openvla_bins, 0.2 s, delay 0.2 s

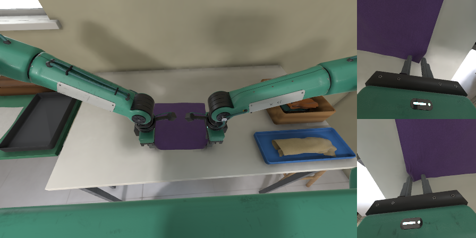R 126 89 613, -1 61 79, -6 -79 61, 26. L -109 94 611, 1 60 80, 7 80 -60, 26. Head -3 53. Camera 573, 0 -60 -80

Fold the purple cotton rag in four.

128 127 120 127 128 128 88 128 127 120 128 128 128 88 128 128
